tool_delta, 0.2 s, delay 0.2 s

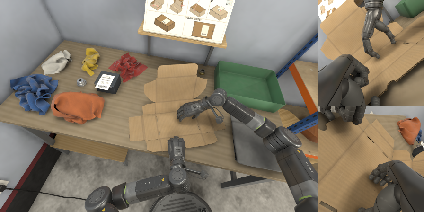R 205 715 400, -2 99 13, -99 0 -16, 63, tips 15 8 124, 21 86 126, 4 85 125, -12 86 122, -28 88 109. L 136 714 250, 2 89 46, -4 46 -89, 12, tips 17 -15 107, 20 -41 63, 6 -43 74, -10 -40 66, -22 -39 60. Base. Camera 734, 5 83 55, 100 -6 0

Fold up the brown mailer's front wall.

R503498510503501499501t500500500i502500501m500500500r500500500l500500500 L496466479510500500498t500499500i500500500m500500500r500500501l500500500 B500500500
